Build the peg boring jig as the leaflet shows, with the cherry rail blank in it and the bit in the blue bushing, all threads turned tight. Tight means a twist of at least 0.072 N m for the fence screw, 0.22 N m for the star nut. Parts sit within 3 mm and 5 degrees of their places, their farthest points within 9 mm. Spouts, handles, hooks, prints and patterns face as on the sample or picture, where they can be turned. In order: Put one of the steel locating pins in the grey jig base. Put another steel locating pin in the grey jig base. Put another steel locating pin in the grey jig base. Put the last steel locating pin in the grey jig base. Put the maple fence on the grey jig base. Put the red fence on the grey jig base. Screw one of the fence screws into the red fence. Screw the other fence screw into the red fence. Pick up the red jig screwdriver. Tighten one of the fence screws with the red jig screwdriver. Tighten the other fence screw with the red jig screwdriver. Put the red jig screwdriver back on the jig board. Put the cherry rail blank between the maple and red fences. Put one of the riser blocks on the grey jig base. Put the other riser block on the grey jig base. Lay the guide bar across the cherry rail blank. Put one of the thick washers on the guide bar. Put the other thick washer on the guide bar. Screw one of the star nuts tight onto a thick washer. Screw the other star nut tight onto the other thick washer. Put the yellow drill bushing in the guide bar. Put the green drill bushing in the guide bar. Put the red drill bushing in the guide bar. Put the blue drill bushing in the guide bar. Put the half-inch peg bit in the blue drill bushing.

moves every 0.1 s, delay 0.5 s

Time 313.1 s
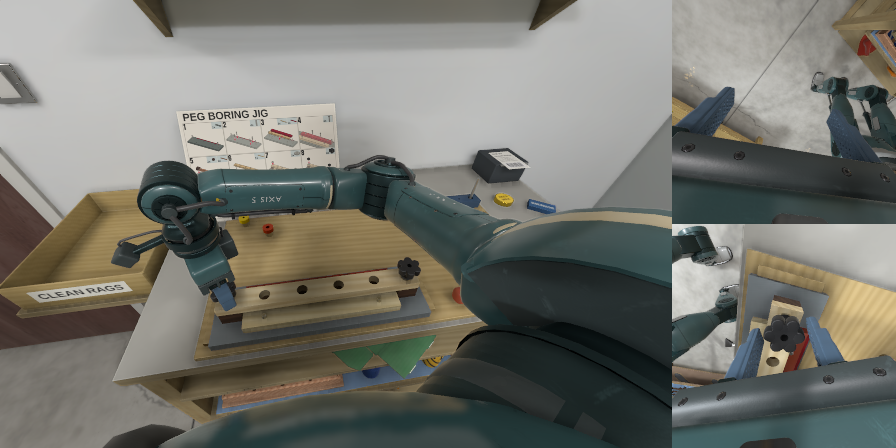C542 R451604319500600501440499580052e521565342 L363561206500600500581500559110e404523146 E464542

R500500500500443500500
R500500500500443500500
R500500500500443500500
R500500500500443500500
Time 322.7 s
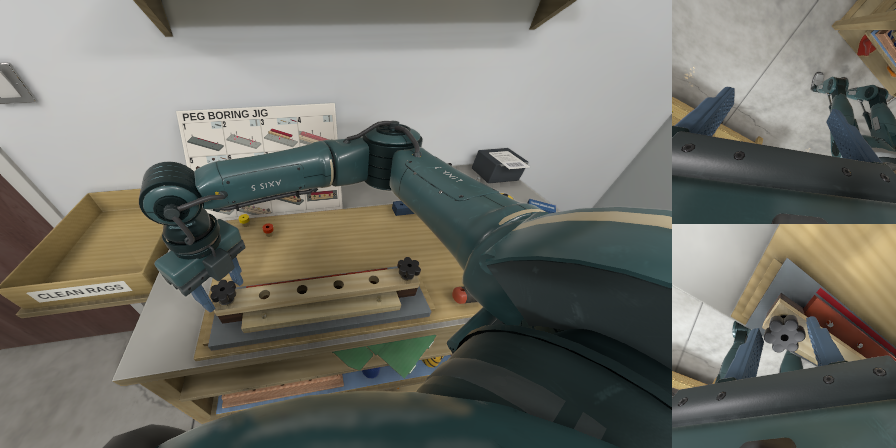C542 R452604319500600501545500589052e522552345 L363560206500600500581500559110e404523146 E464542

R500500500500500500460
R500500500500500500460
R500500500500500500490
R500500500500500500490
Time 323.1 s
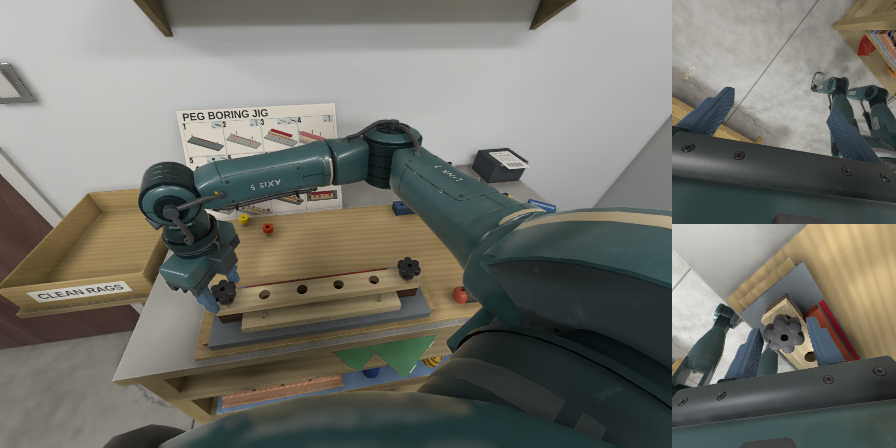C542 R452604319500600501526499597052e522551345 L363560206500600500581500559110e404523146 E464542

R500500500500500500490
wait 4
R500500500500523500500
R500500500500546500500
R500500500500557500500
R500500500500557500500
R500500500500557500500
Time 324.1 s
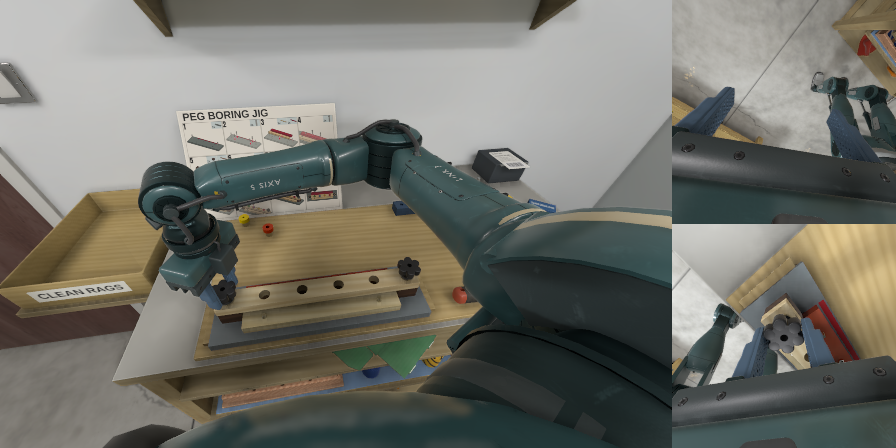C542 R452604319500600501525499597040e522551345 L363560206500600500581500559110e404523146 E464542

R500500500500557500500
R500500500500557500500
R500500500500557500500
R500500500501557500500
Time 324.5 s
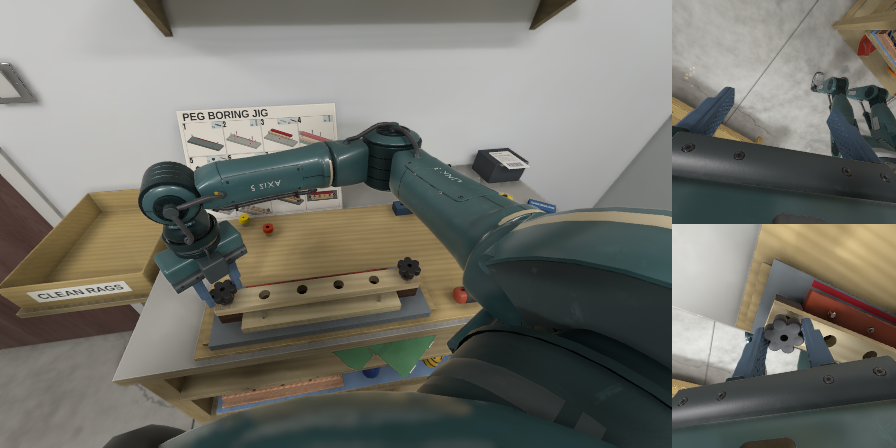C542 R452604319500600500578500563040e522552344 L363560206500600500581500559110e404523146 E464542

R500500500501557500500
R500500500500557500500
R499500500500557501500
R499500500501557501500
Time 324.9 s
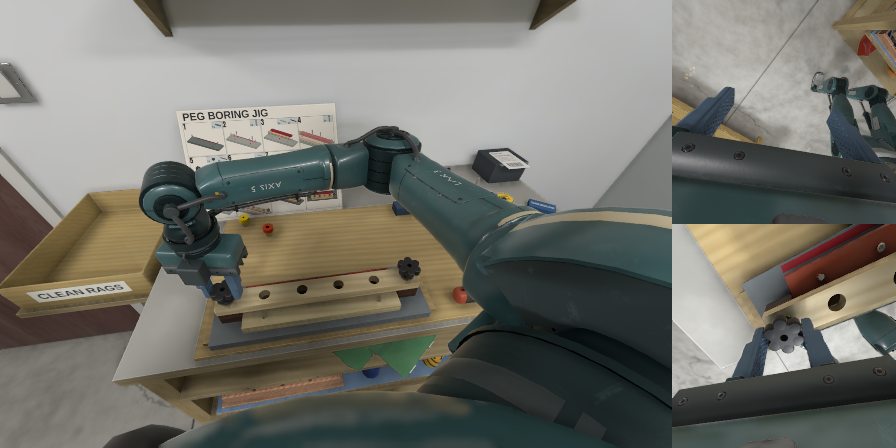C542 R452604319500600500599500486040e522554344 L363560206500600500581500559110e404523146 E464542

R499500500501557500500
R499500500501557500500
R499500500501557500500
R499500500501557500500
